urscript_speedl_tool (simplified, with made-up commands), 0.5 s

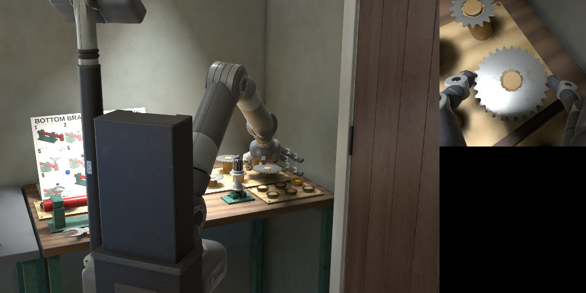R 179 641 2039, 13 75 65, 98 -2 -18, 112, tips 0 -70 176, 30 123 159, 0 64 180, -30 124 158. Base. Camera 683, 0 26 96, 100 1 0

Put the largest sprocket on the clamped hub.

speedl(in_tool([0.026, -0.007, -0.064, 0.00, 0.00, 0.00]), a=5)
rq_move(93)
set_thumb([0.000, 0.000, 0.000])
set_index([0.000, 0.000, 0.000])
set_middle([0.000, 0.000, 0.000])
set_ring([0.000, 0.000, 0.000])
set_base([0.000, 0.000, 0.000])
